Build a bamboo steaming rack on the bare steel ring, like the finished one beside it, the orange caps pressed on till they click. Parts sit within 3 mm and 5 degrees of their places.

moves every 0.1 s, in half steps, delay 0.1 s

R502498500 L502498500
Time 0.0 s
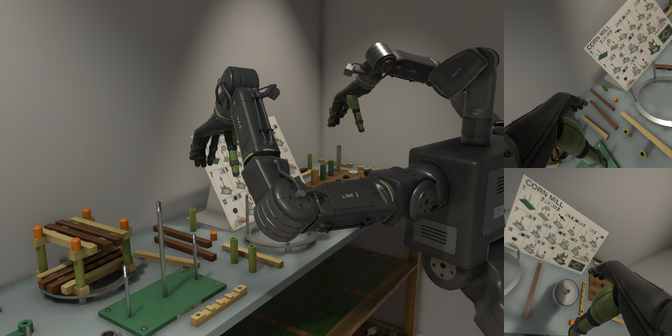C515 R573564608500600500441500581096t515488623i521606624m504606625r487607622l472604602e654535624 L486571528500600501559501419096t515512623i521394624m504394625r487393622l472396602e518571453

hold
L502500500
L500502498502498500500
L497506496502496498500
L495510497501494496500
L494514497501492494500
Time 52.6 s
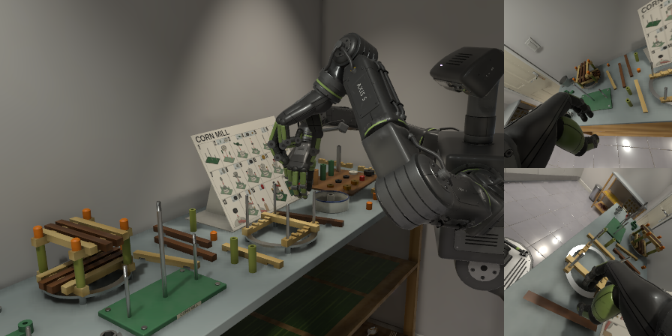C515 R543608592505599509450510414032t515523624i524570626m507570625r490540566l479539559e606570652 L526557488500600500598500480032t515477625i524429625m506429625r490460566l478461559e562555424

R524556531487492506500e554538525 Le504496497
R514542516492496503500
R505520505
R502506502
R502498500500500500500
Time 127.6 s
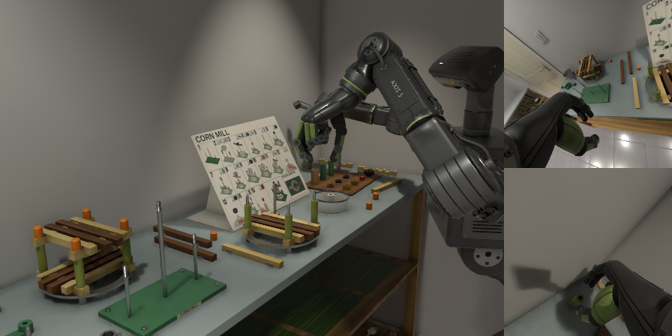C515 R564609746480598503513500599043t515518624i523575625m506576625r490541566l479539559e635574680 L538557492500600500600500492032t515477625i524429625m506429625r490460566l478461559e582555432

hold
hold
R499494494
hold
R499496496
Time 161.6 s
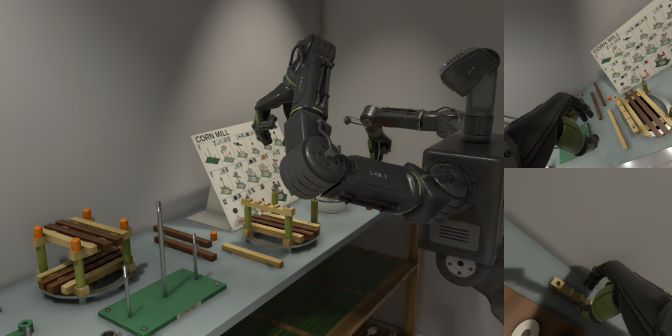C515 R626622729500600500557500582027t515526625i523568625m506568625r490540566l478539559e671574657 L518557532500600500584500446032t515477625i524429625m506429625r490460566l478461559e529555459

R500542500t500505500i500496500m500495500e498512500
R500526498t500504500m500495500
Rt500504500i500496500m500495500
Ri500496500m500499500
R502498498t500500499
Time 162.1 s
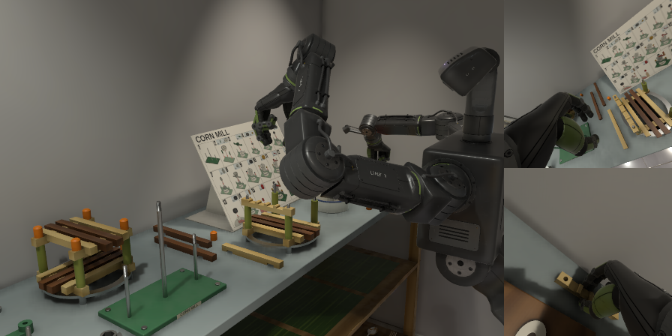C515 R626630729500600500557500582016t515531625i523563625m507562626r490540566l478539559e670576658 L518557532500600500584500446032t515477625i524429625m506429625r490460566l478461559e529555459

Rt500502499i500501500m500498499
Rt501507498i500499499m500496498
Rt501512497i500497499m500494498r500500497l501500497
Ri500496499
R500494498r500500497
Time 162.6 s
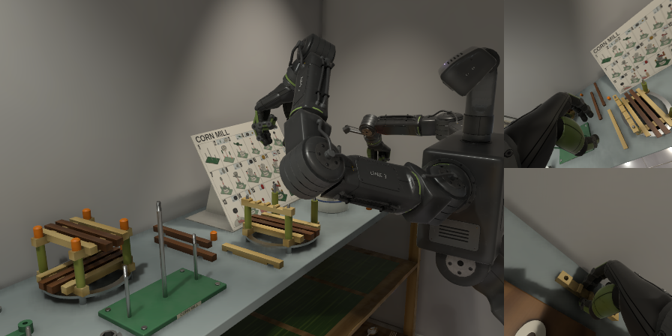C515 R626630729500600500557500582014t515533624i524562625m507561625r490540564l479539558e670576658 L518557532500600500584500446032t515477625i524429625m506429625r490460566l478461559e529555459

R500478498i499495499m499494498r500500497l501500498
R500460498r500500497l501500498
R499448492500496500500i499496499r500500497l500500498
R492442483500490500500r500500497l500500498
R476442459500478500500
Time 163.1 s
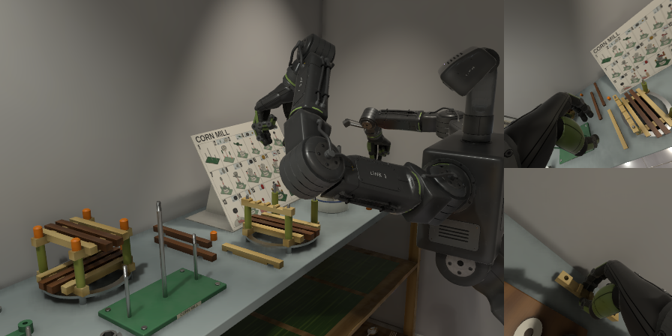C515 R625622728500600500556500583014t515533624i523562625m506561625r491540560l479540554e671574657 L518557532500600500584500446032t515477625i524429625m506429625r490460566l478461559e529555459

R458446431500466500500r500501498l500501498
R445452407500456500500
R437456393500448500500e531488494
R434460388498440500500m500495498r499501499l500501499e529484492
R432466386498436500500
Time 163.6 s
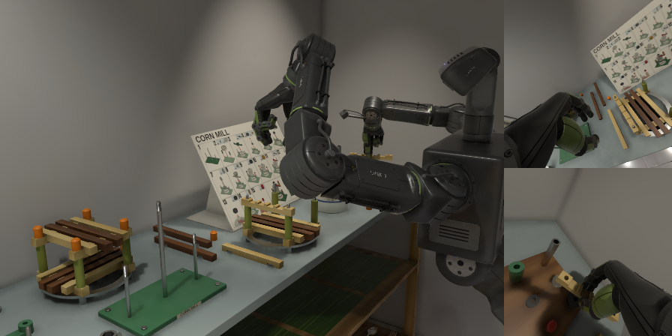C515 R612609707500600501521499598014t515533624i523562625m506561625r491541558l479541552e679571656 L518557532500600500584500446032t515477625i524429625m506429625r490460566l478461559e529555459

R430470386498432500500
R430472388496428501500r500501499l500501499
R432474388496428501500
R433476390498428502500e490486499
R433478392498426502500
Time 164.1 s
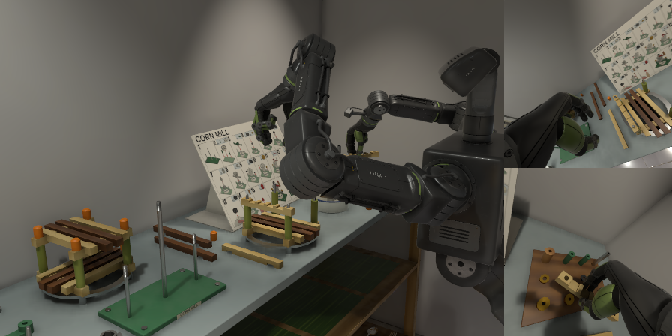C515 R594602677501600500459500591014t515533624i523562625m507561625r490542556l478542551e681569655 L518557532500600500584500446032t515477625i524429625m506429625r490460566l478461559e529555459

R435478394498426500500
R435480394498426500500
R435482396498428500500
R435482396498428500500e450484503
R435482394498426502500e444484502
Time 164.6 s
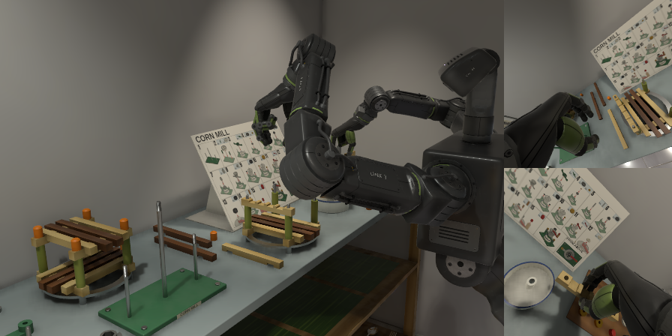C515 R577597649501600501411500546014t515533624i523562625m507561625r490542556l478542551e673566656 L518557532500600500584500446032t515477625i524429625m506429625r490460566l478461559e529555459

R435484392496426503500e433486499
R433486392496428501500e419494497
R430486388498428500500e408496492
R430486386498430502500
R430488386498432502500
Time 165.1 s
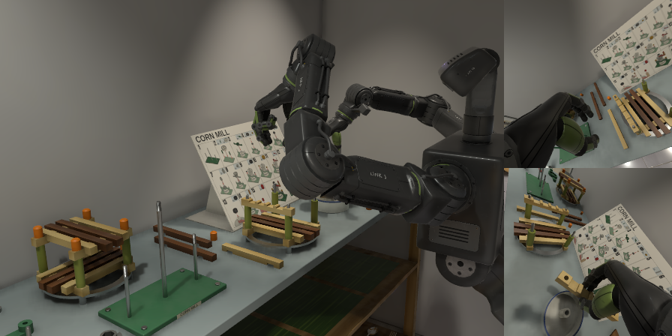C515 R560593620501600500402501480014t515533624i523562625m507561625r490542556l478542551e654562655 L518557532500600500584500446032t515477625i524429625m506429625r490460566l478461559e529555459

R430488386498434500500
R432490386500440500500e385500453
R434494388500446502500e392500444
R442498401500454502500e403502440
R453502418498464502500
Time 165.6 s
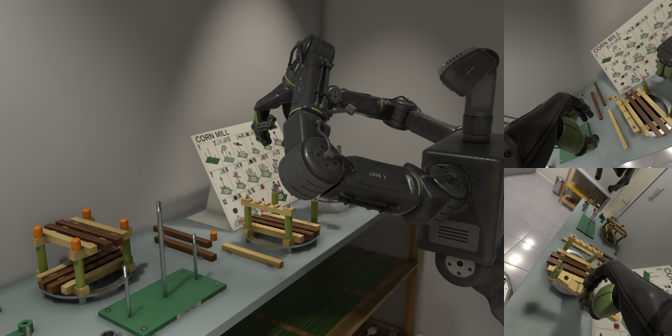C515 R541592589501600500427501431014t515533624i523562625m507561625r490542556l478542551e623562645 L518558532500600500584500446032t515477625i524429625m506429625r490460566l478461559e529555459

R468508444498476502500
R484512468500486502500
R494508487t499509497i499495498r500501500
hold
hold
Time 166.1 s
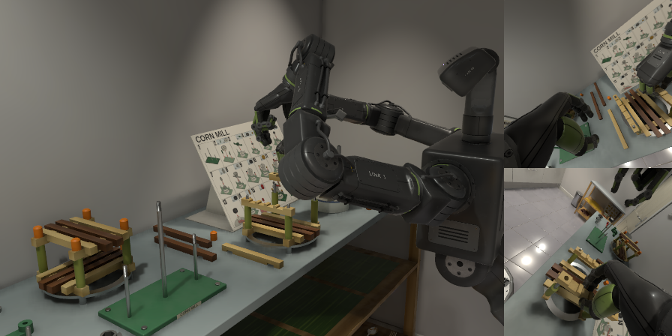C515 R534594578500600500439500420014t515532624i523561625m507561625r490542556l478542551e610565635 L518557532500600500584500446032t515477625i524429625m506429625r490460566l478461559e529555459

hold
hold
Rt501510498i500497499
hold
R506498501
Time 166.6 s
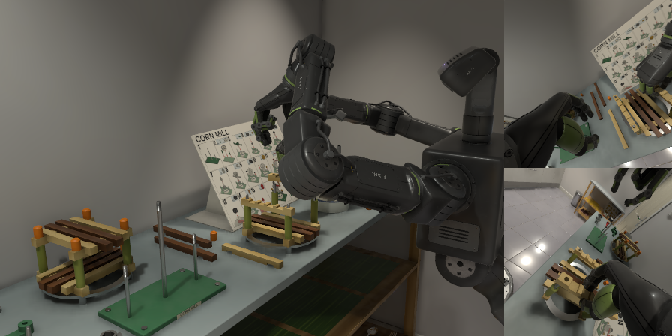C515 R534594578500600500439500421014t514532624i523561625m507561625r490543556l478542551e610565635 L518557532500600500584500446032t515477625i524429625m506429625r490460566l478461559e529555459

hold
R504498501
hold
hold
R506500499502498502500
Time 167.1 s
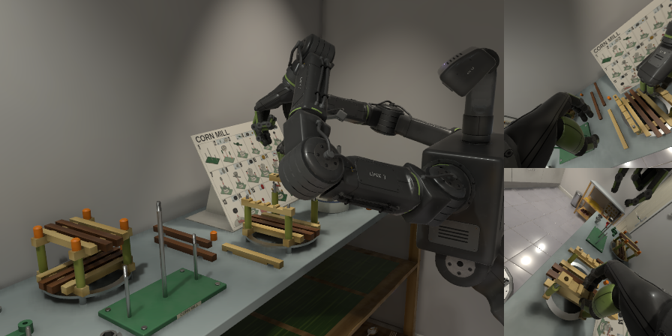C515 R535594579500600500439500421014t514532625i524561625m507561626r490543556l478542551e611565636 L518557532500600500584500446032t515477625i524429625m506429625r490460566l478461559e529555459

R510504499503496504500
R508506499503496504500
R504508501
R498508500
R496508501
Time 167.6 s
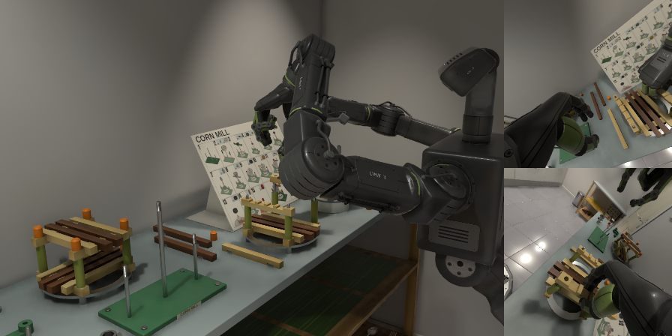C515 R535596579498600502441500419014t514532625i524561625m507561626r490543556l478542551e611566636 L518557532500600500584500446032t515477625i524429625m506429625r490460566l478461559e529555459

R500510500
R504510499
R506506501
R504502501
hold
